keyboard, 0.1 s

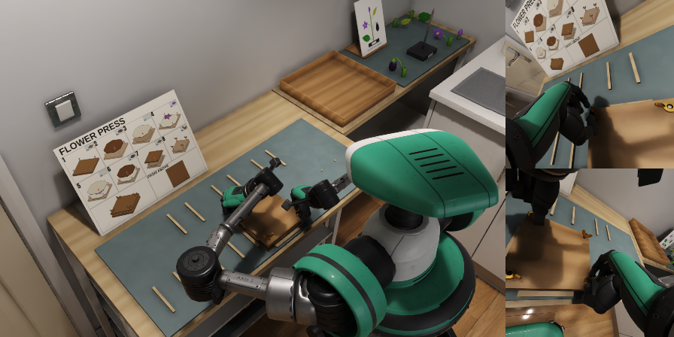R 137 1121 908, -1 100 0, -33 0 95, 7, tips 17 31 107, 18 63 108, 6 43 74, -10 41 66, -21 39 59. L -51 1117 912, 0 100 0, 92 0 -39, 7, tips 17 -31 106, 18 -62 108, 6 -43 74, -10 -40 66, -22 -39 59. Base. Camera 1173, 0 71 70, 100 0 0

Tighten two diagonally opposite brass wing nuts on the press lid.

R> q1 thumb 0 -1 0 index 0 2 0 L> f1 e2
